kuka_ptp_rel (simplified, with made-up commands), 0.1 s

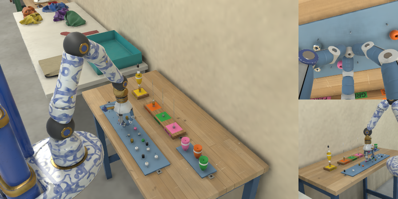R joints 4 19 9 131 -5 30 -21, 396 20 49, 0 0 -100, 87 49 0, 10, tips 0 -12 146, 13 7 146, -10 5 146. Torso joints 514. Base. Camera -287 -910 979, 56 60 -57, 71 -71 -5

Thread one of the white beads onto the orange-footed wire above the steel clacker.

PTP_REL {A1 0.22, A2 -0.74, A3 0.22, A4 -3.35, A5 0.51, A6 4.09, A7 -0.56}
GRIP(0.0)
